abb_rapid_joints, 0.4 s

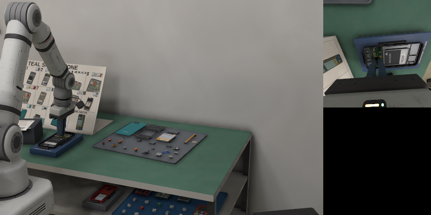R joints -10 26 118 14 36 -93, 511 110 847, 0 14 -99, -100 -4 0, 7. Torso joints 427. Base. Camera -952 -996 1539, 87 39 -31, 41 -91 -1
MoveAbsJ [-9.9,25.6,117.6,13.6,36.5,-93.4], vmax, fine, tool0;
g_MoveTo 6.6;
Set_torso [427.0];
Set_base [0.0,0.0,0.0];

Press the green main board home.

MoveAbsJ [-9.8,26.6,117.6,13.9,35.6,-93.7], vmax, fine, tool0;
g_MoveTo 3.5;
Set_base [0.1,0.0,0.0];
